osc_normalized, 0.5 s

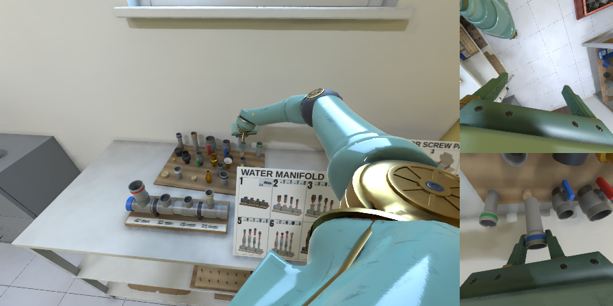R 574 -627 146, 48 -43 -77, 66 75 -1, 36. L 212 579 529, 0 0 -100, 0 100 0, 110. Base. Head -46 40. Camera 106 -62 644, 53 -55 -64, -72 -70 0

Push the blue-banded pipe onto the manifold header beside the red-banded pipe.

[-0.037, 0.624, 0.277, -0.010, 0.000, -0.145, 0.52, 0.000, 0.000, 0.000, 0.000, 0.000, 0.000, -1.00, 0.000, 0.000, 0.000, 0.000, 0.000]
